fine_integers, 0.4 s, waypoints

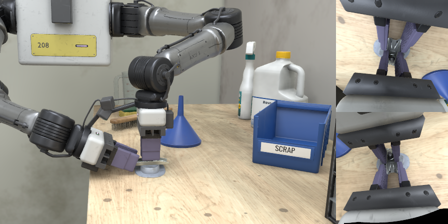R 564 219 26, -9 91 -39, 99 10 0, 26. L 559 262 39, 0 0 -100, -100 -6 0, 19. Camera 1316 222 277, -98 10 -19, 10 99 2
56374,21859,2630,-14096,-15608,-9308,2650,55916,26210,3912,22842,-21547,-41,1886

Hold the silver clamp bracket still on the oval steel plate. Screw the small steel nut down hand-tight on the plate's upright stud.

56380,21867,2642,-14108,-15599,-9322,2164,55937,26179,3843,30028,-9152,-18,1886
